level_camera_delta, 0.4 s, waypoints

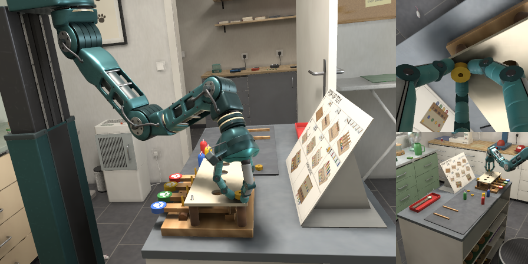R 62 356 686, 0 100 1, -35 -1 93, 21, tips 0 -20 152, 15 9 152, -16 9 153. Base. Camera 466, -3 28 96, 100 10 0

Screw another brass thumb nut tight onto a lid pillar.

R501500499500610500484t500509496i491495495m510494495 B500500500
